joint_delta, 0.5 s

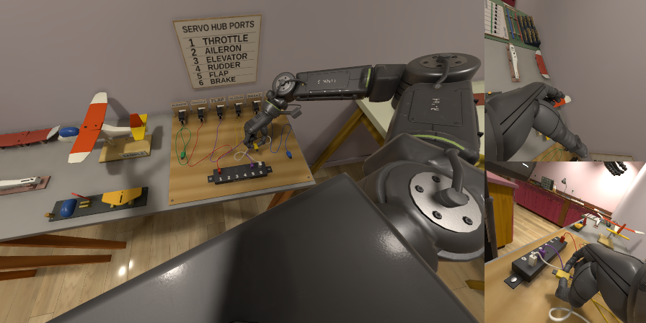R joints 91 68 -111 108 -43 58 119, 374 -201 39, -35 17 -92, 12 98 13, 3, tips 14 28 90, 16 49 92, 5 38 53, -8 35 47, -18 35 43. L joints -12 106 43 140 -111 60 -12, 461 211 361, 68 -69 -25, -56 -71 43, 81, tips 13 10 103, 18 -89 104, 3 -89 105, -11 -90 102, -24 -88 86. Torso joints 703. Base. Head -26 60. Camera 113 -29 490, 44 -21 -87, -43 -90 0

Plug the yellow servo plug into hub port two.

R489519531520521503392497t502506497i501492496m500500500r499501499l500499500 B500500500 E500499
